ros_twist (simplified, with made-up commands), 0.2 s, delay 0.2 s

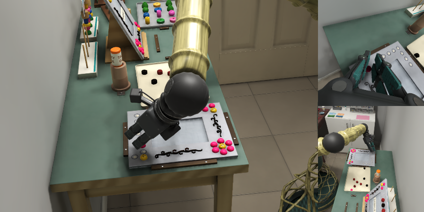R 648 290 880, 57 -30 -76, -47 -88 0, 15. Camera 409 1018 1510, 20 -79 -58, -98 -20 -6

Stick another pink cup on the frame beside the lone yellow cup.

twist: {linear: {x: -0.006, y: 0.000, z: -0.041}, angular: {x: 0.00, y: 0.00, z: 0.00}}
gripper: {position: 0.013}
